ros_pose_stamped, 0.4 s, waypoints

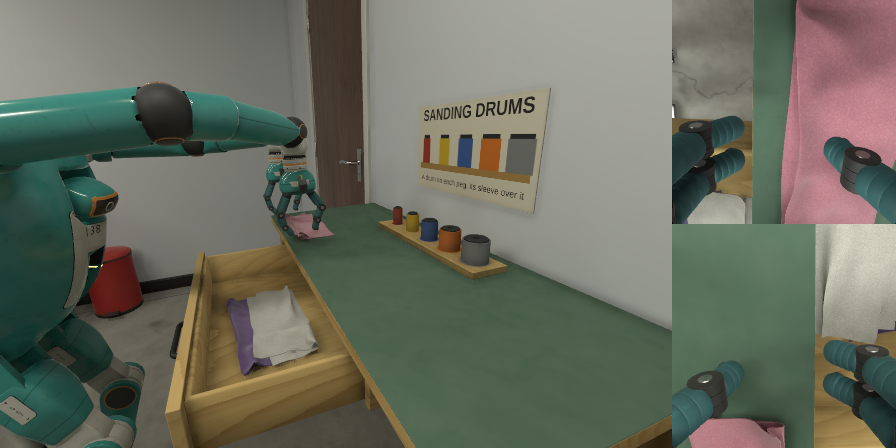R 620 -117 929, 3 -1 -100, -100 0 -3, 50, tips 0 -34 145, 12 33 147, -12 33 146. L 621 123 929, 4 1 -100, 100 0 4, 50, tips 0 34 145, 12 -33 147, -12 -33 147. Base. Camera 451 -881 1160, 31 91 -28, 94 -34 -5
right_pose: {position: {x: 0.6201, y: -0.1168, z: 0.9290}, orientation: {x: -0.708, y: 0.706, z: -0.013, w: 0.009}}
right_gripper: {position: 0.0500}
right_thumb: {thumb_x: 0.0000, thumb_y: -0.0342, thumb_z: 0.1455}
right_index: {index_x: 0.0115, index_y: 0.0329, index_z: 0.1467}
right_middle: {middle_x: -0.0115, middle_y: 0.0328, middle_z: 0.1465}
left_pose: {position: {x: 0.6208, y: 0.1232, z: 0.9294}, orientation: {x: 0.707, y: 0.707, z: 0.020, w: 0.010}}
left_gripper: {position: 0.0500}
left_thumb: {thumb_x: 0.0000, thumb_y: 0.0342, thumb_z: 0.1454}
left_index: {index_x: 0.0115, index_y: -0.0329, index_z: 0.1467}
left_middle: {middle_x: -0.0115, middle_y: -0.0328, middle_z: 0.1468}
base: {forward: 0.0000, left: 0.0000, turn_left: 0.000}

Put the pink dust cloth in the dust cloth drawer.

right_pose: {position: {x: 0.6205, y: -0.1166, z: 0.9287}, orientation: {x: -0.708, y: 0.706, z: -0.013, w: 0.009}}
right_gripper: {position: 0.0501}
right_thumb: {thumb_x: 0.0000, thumb_y: -0.0343, thumb_z: 0.1454}
right_index: {index_x: 0.0115, index_y: 0.0330, index_z: 0.1466}
right_middle: {middle_x: -0.0115, middle_y: 0.0330, middle_z: 0.1464}
left_pose: {position: {x: 0.6209, y: 0.1231, z: 0.9294}, orientation: {x: 0.707, y: 0.707, z: 0.020, w: 0.010}}
left_gripper: {position: 0.0502}
left_thumb: {thumb_x: 0.0000, thumb_y: 0.0343, thumb_z: 0.1453}
left_index: {index_x: 0.0115, index_y: -0.0333, index_z: 0.1466}
left_middle: {middle_x: -0.0115, middle_y: -0.0329, middle_z: 0.1467}
base: {forward: 0.0077, left: 0.0568, turn_left: -0.001}
